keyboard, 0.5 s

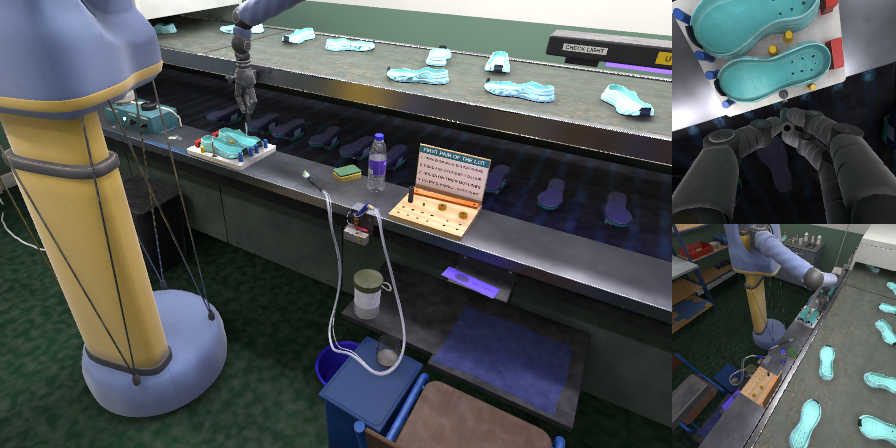R -369 650 1875, -1 100 6, -61 -5 79, 2, tips 0 -14 176, 15 13 178, -15 8 178. Base. Camera 1562, 0 55 83, 100 -1 0

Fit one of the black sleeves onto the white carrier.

> a7 f2 s5 x2 index 0 1 0
